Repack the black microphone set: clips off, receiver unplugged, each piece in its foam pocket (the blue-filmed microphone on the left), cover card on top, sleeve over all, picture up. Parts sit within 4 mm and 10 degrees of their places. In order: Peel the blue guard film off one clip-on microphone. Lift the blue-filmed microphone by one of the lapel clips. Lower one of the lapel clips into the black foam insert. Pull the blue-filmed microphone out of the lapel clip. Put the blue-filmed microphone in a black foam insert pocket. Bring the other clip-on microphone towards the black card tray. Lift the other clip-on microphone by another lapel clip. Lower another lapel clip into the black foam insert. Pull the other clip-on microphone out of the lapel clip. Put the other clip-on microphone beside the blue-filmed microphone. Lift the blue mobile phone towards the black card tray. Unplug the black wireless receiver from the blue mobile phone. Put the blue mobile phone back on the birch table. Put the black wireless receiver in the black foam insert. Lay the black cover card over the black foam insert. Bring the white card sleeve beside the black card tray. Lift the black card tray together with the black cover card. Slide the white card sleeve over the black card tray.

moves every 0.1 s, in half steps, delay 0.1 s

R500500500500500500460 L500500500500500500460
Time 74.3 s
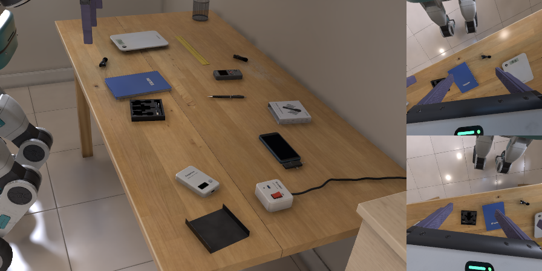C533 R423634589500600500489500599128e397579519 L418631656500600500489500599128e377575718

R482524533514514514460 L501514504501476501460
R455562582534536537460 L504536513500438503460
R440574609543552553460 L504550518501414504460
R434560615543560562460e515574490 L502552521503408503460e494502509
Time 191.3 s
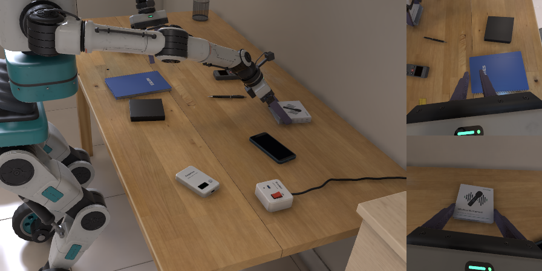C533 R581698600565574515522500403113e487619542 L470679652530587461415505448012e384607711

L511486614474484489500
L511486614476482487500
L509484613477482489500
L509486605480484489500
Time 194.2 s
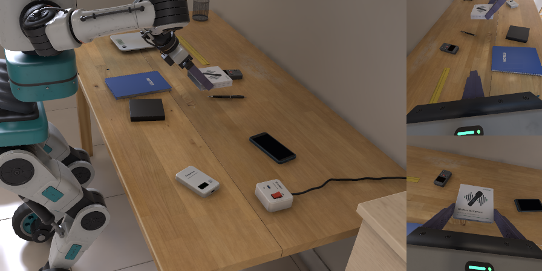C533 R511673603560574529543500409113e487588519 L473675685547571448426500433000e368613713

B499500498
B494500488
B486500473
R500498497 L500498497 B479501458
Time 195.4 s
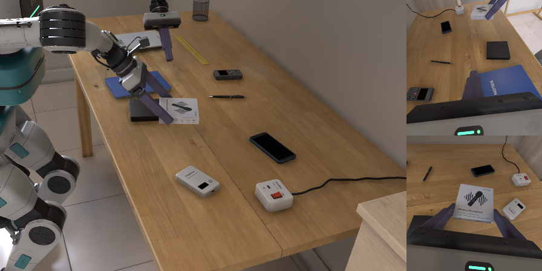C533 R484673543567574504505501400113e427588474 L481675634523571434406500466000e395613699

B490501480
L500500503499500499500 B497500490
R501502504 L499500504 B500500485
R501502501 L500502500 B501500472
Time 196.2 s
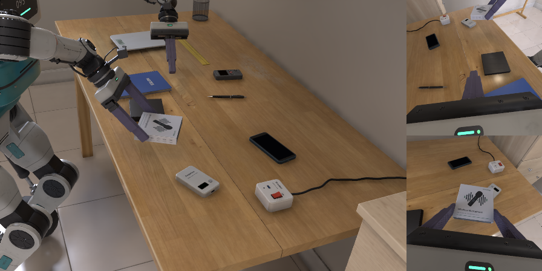C533 R475673523566574493489501401113e410588464 L485675613513571430402500481000e410613692

hold
hold
R500500500
hold
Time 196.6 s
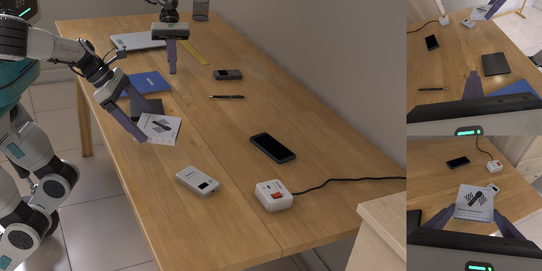C533 R475673524566574493489500401113e411588465 L485675614514570430402500481000e409613692

hold
R510508549500494500500 L511500503
R522514597500488500500e549512573 L525500505
R526516616500486500500e551514590 L531502508
R525516614500486500500e543518585 L530500507
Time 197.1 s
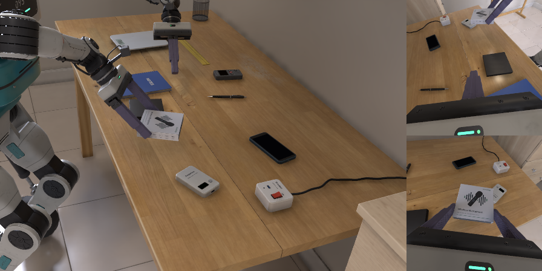C533 R478675537566575496495500400113e419590478 L489675615513570430402500481000e412614690

R523516613501486499500e536522583 L530498504
R523516613501486499500e529524585 L530500504
R523516613501486499500e523528585 L530500507
R525516614501484499500e518530585 L530500507
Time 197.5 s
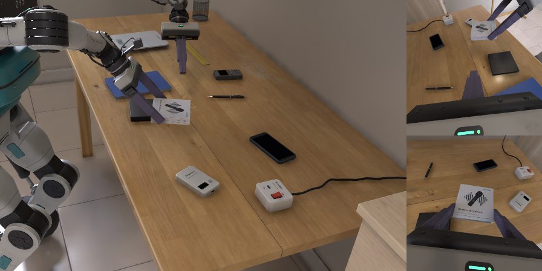C533 R482679560566575502504500400113e424594492 L495675616513570430402500481000e416615687

R525516614501484499500e512532588 L530500507
R523520610500486500500e505532586 L530500507
R519532592501488499500 L530500507
R515544568501490499500 L530500507
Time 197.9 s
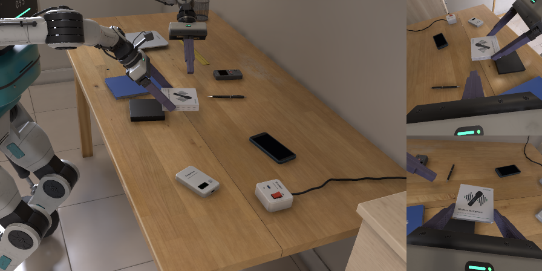C533 R488684588565575510515500401113e427603516 L502675618513570430402500481000e422616682

R509556534 L530500507
R504558510 L528500505
R501546499 L530500504
R500530497500500500515 L528500505
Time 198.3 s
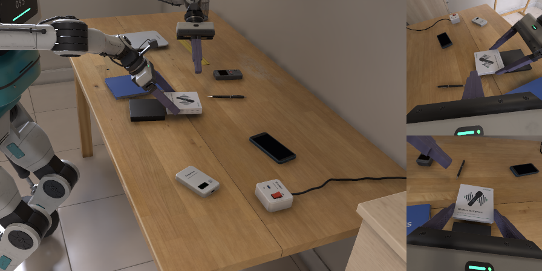C533 R489696594565575512519500402113e426612522 L509675619513570430402500481000e427616676

R501514499500500500500 L516500504
hold
R499500499 L500500500
hold
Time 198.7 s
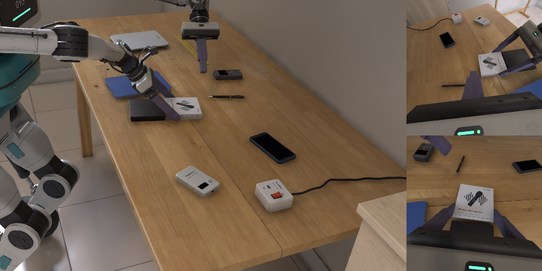C533 R489698594566574512519500402118e426614522 L511675620513570430402500481000e428617674

hold
hold
hold
R465496493499500510500 L504518484
R431492488496500521500 L508534466
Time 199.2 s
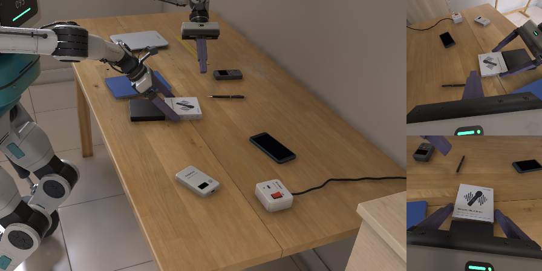C533 R486698594563577512519500402128e426612520 L512676619514570430402500481000e429617673

R424494486494500523500 L510540459
R428502488496500521500 L510540462
R432508489497500520500 L508540463500500500500
R442510488496500518500 L507536465
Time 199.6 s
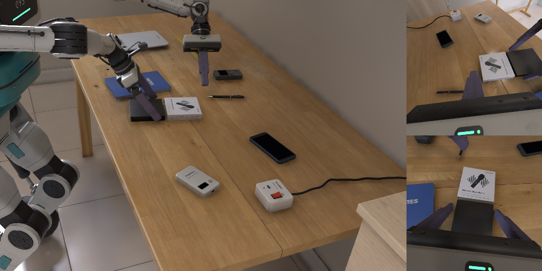C533 R470698591550586510519500402128e427609516 L514685610513570430402500482000e432622667

R465506493497500511500 L504522479
L501508493
hold
R500502500500500500479
hold
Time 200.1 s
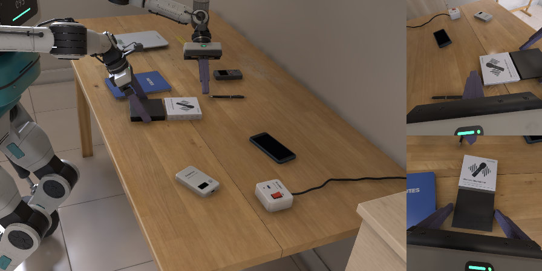C533 R466699590546588509519500402128e427609515 L514688607513570430402500482000e433624665

R500500500
hold
hold
hold
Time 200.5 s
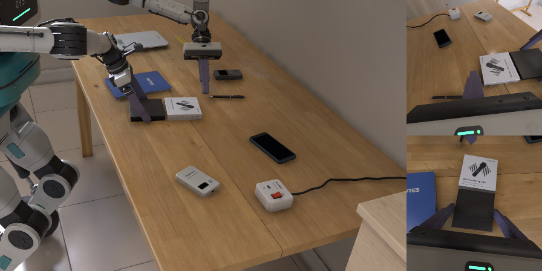C533 R465699590546588509519500402112e427609515 L514688607513570430402500481000e433624665

hold
R500500500500500500494
hold
hold
R501494501497506514500
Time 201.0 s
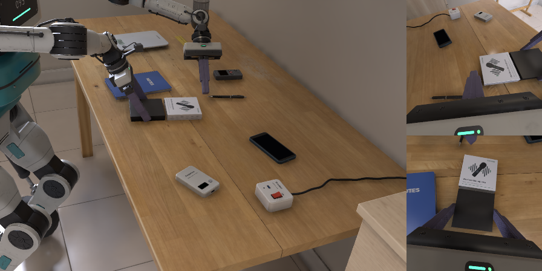C533 R465699590546588509519500402111e427609515 L514688607513570430402500481000e433624665

R500486503495510528500
R499484504496510533500
R497484506497510531500
R504488504499506521500
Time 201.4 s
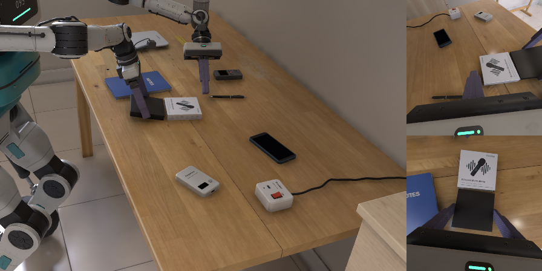C533 R465696590528596503512500401111e427610518 L514688607513570430402500481000e433624665

R510494507500502508500
R511498506500502503500
R507498507500500500500
R506498506500496500500
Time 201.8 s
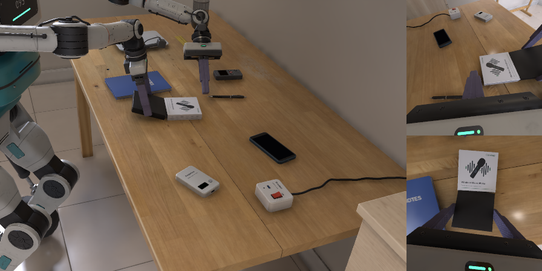C533 R467695592520598502510500400111e426611522 L514688607513570430402500481000e433624665

R507500501500494500500
R507500499500490500500
R507500496500490497500
R506498497501494493500
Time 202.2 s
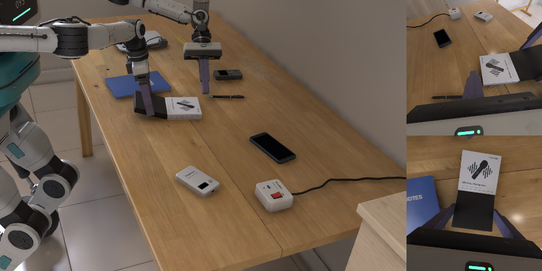C533 R469695592521598504516500401111e426611522 L514688607513570430402500481000e433624665

R501498499501496487500
R501504499503498480500
R503510500504500476500
R504514501505500472500
